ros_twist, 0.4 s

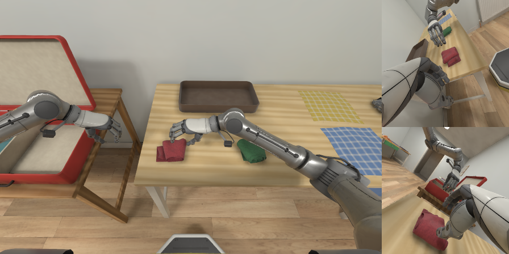R 515 41 912, 1 50 -87, 1 87 50, 57, tips 13 14 134, 25 87 135, 7 87 135, -12 88 131. L 507 331 935, 0 1 -100, -27 96 1, 36, tips 14 -24 135, 25 -77 136, 6 -77 135, -12 -77 131. Base. Head 0 50. Camera 132 1 1467, 64 0 -77, 0 -100 0

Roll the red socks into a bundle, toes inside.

right_twist: {linear: {x: 0.000, y: 0.000, z: -0.017}, angular: {x: 0.00, y: 0.00, z: 0.02}}
right_gripper: {position: 0.063}
right_thumb: {thumb_x: 0.001, thumb_y: -0.008, thumb_z: 0.000}
right_index: {index_x: 0.000, index_y: 0.010, index_z: 0.000}
right_middle: {middle_x: 0.000, middle_y: 0.008, middle_z: 0.000}
right_ring: {ring_x: 0.000, ring_y: 0.007, ring_z: 0.000}
left_twist: {linear: {x: 0.000, y: 0.000, z: 0.000}, angular: {x: 0.00, y: 0.00, z: 0.00}}
left_gripper: {position: 0.036}
left_thumb: {thumb_x: 0.000, thumb_y: 0.000, thumb_z: 0.000}
left_index: {index_x: 0.000, index_y: 0.000, index_z: 0.000}
left_middle: {middle_x: 0.000, middle_y: 0.000, middle_z: 0.000}
left_ring: {ring_x: 0.000, ring_y: 0.000, ring_z: 0.000}
cmd_vel: {linear: {x: 0.000, y: 0.000}, angular: {z: 0.000}}
head: {pan: 0.00, tilt: 0.00}
